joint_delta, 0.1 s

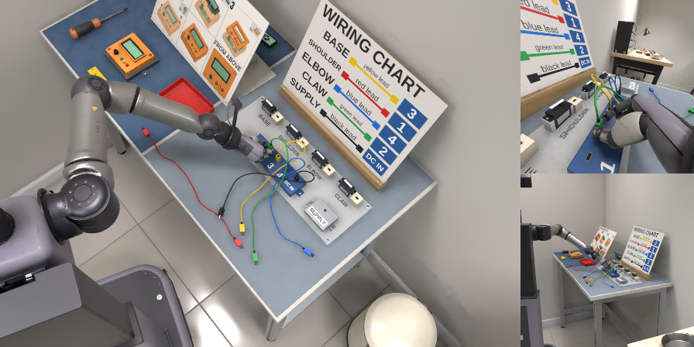R joints 88 8 -59 106 -111 7 -91, 189 -613 44, 16 -64 -75, -95 -30 5, 1, tips 15 29 104, 17 49 105, 6 38 53, -8 36 47. Torso joints 810. Base. Camera -395 -319 1286, 38 -18 -91, -38 -93 2

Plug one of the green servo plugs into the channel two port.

R459483487486502531527499t499523490i501478489m500500500r500500500 B500500500
